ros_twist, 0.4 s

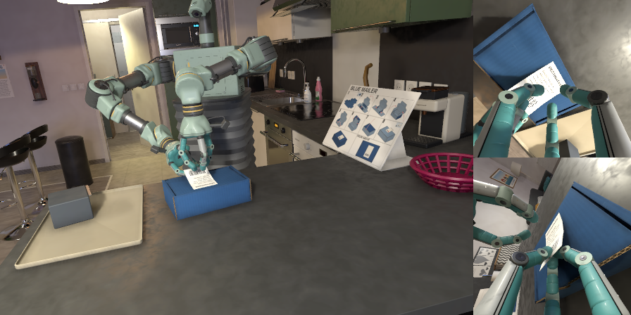R 554 53 100, 63 71 -33, -29 -18 -94, 0, tips 0 -8 147, 6 4 146, -6 4 146. L 616 100 141, 3 2 -100, 83 55 3, 30, tips 0 23 147, 20 -12 146, -20 -12 147. Base. Camera 1525 411 451, -93 -20 -30, -19 98 -9

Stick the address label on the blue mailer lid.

right_twist: {linear: {x: 0.000, y: 0.000, z: 0.000}, angular: {x: 0.00, y: 0.00, z: 0.00}}
right_gripper: {position: 0.000}
right_thumb: {thumb_x: 0.000, thumb_y: 0.000, thumb_z: 0.000}
right_index: {index_x: 0.000, index_y: 0.000, index_z: 0.000}
right_middle: {middle_x: 0.000, middle_y: 0.000, middle_z: 0.000}
left_twist: {linear: {x: -0.008, y: -0.004, z: -0.067}, angular: {x: 0.00, y: 0.00, z: 0.00}}
left_gripper: {position: 0.030}
left_thumb: {thumb_x: 0.000, thumb_y: 0.000, thumb_z: 0.000}
left_index: {index_x: 0.000, index_y: 0.000, index_z: 0.000}
left_middle: {middle_x: 0.000, middle_y: 0.000, middle_z: 0.000}
cmd_vel: {linear: {x: 0.000, y: 0.000}, angular: {z: 0.000}}
